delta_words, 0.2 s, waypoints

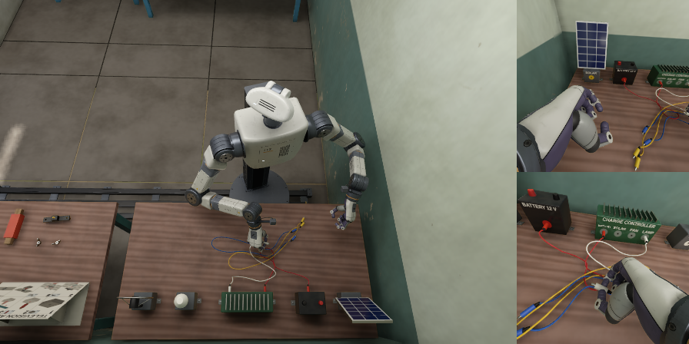R 86 1455 267, 44 90 -2, -29 12 -95, 0, tips 19 36 106, 19 56 108, 6 45 63, -10 43 56, -22 42 51. L 405 1339 352, -59 78 -21, -33 0 94, 11, tips 17 -29 106, 18 -65 108, 6 -43 74, -10 -40 66, -22 -39 60. Base. Camera 1518, 3 91 41, 100 -4 0

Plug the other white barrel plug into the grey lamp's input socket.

R left 55 near 19 tipaway 1 cw 10 open 1t503519487i504481486m500501500r500500500l500500500 L tipaway 0 open 1t500501500i500500500m500500500r500500500l501500500 B500500500
